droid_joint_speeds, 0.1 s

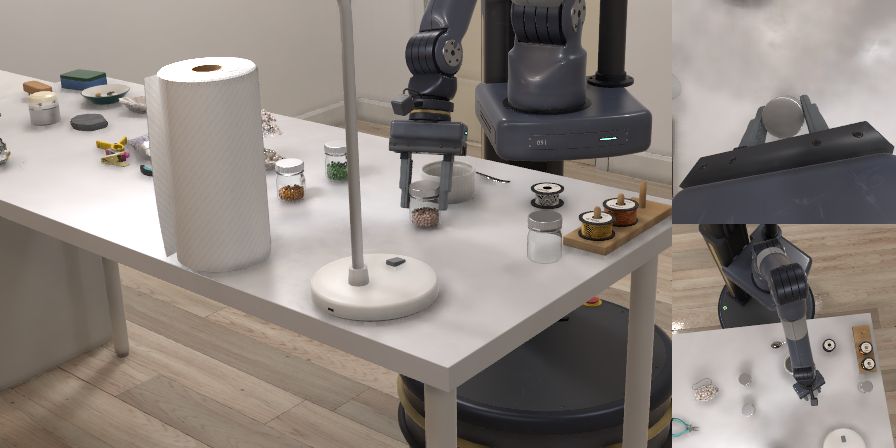R joints 35 43 94 17 21 149, 494 -278 40, 36 -13 -92, -33 -94 0, 47. Torso joints 414. Camera 2070 -439 636, -93 1 -37, 4 100 -5

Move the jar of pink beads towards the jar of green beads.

[0.07, -0.36, 0.09, -0.14, 0.27, 0.14, 0.68, 0.000]
